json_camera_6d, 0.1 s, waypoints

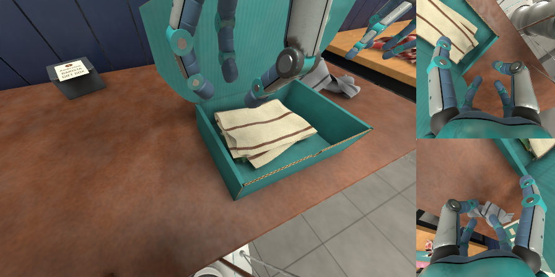R 363 -196 295, 1 49 87, -35 -81 46, 29, tips 0 -25 123, 75 0 122, 0 18 123, -33 0 124. L 30 -56 131, -1 62 78, 35 74 -58, 29, tips 0 25 123, 76 0 122, 0 -18 123, -33 0 123. Base. Head 0 52. Camera 288, 0 -61 -79
{"right": {"position": [0.363, -0.196, 0.295], "rotation": [-0.936, 0.311, -0.165, -0.352, -0.814, 0.463], "gripper": 0.029, "thumb": [0.000, -0.025, 0.123], "index": [0.075, 0.000, 0.122], "middle": [0.000, 0.018, 0.123], "ring": [-0.033, 0.000, 0.124]}, "left": {"position": [0.030, -0.056, 0.131], "rotation": [0.936, -0.270, 0.224, 0.351, 0.737, -0.578], "gripper": 0.029, "thumb": [0.000, 0.025, 0.123], "index": [0.076, 0.000, 0.122], "middle": [0.000, -0.018, 0.123], "ring": [-0.033, 0.000, 0.123]}, "base": [0.000, 0.000, 0.000], "head": [0.001, 0.908]}

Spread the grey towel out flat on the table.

{"right": {"position": [0.375, -0.180, 0.283], "rotation": [-0.925, 0.333, -0.181, -0.379, -0.807, 0.453], "gripper": 0.029, "thumb": [0.000, -0.024, 0.123], "index": [0.076, 0.000, 0.121], "middle": [0.000, 0.018, 0.123], "ring": [-0.033, 0.000, 0.124]}, "left": {"position": [0.038, -0.050, 0.126], "rotation": [0.950, -0.240, 0.200, 0.312, 0.750, -0.583], "gripper": 0.029, "thumb": [0.000, 0.025, 0.123], "index": [0.076, 0.000, 0.122], "middle": [0.000, -0.017, 0.123], "ring": [-0.033, 0.000, 0.124]}, "base": [0.006, -0.002, 0.030], "head": [0.001, 0.892]}
